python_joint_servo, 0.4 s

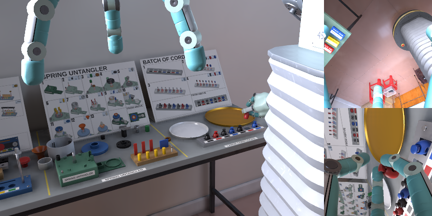R joints -54 -4 33 124 -25 -51 -60, 39 -549 91, 23 -84 -48, 32 54 -78, 17, tips 0 -23 147, 12 6 149, -12 6 149. L joints 122 37 -109 80 -105 118 -90, 538 262 496, 0 0 -100, 0 -100 0, 142, tips 0 82 147, 71 -41 147, -71 -41 147. Torso joints 471. Base. Camera 536 581 553, -12 -93 -34, -99 15 -5
right.servo_j([-0.936, -0.071, 0.575, 2.170, -0.434, -0.882, -1.042])
right.gripper.move(0.017)
right.move_thumb(0.000, -0.023, 0.147)
right.move_index(0.012, 0.006, 0.149)
right.move_middle(-0.012, 0.006, 0.149)
left.servo_j([2.135, 0.648, -1.906, 1.388, -1.836, 2.061, -1.579])
left.gripper.move(0.142)
left.move_thumb(0.000, 0.082, 0.147)
left.move_index(0.071, -0.041, 0.147)
left.move_middle(-0.071, -0.041, 0.147)
torso.move(0.471)
base.move(0.000, 0.000, 0.000)

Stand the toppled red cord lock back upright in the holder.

right.servo_j([-0.875, -0.198, 0.486, 1.972, -1.302, -0.827, -0.796])
right.gripper.move(0.013)
right.move_index(0.009, 0.006, 0.148)
right.move_middle(-0.009, 0.005, 0.148)
left.servo_j([2.135, 0.648, -1.906, 1.390, -1.836, 2.062, -1.578])
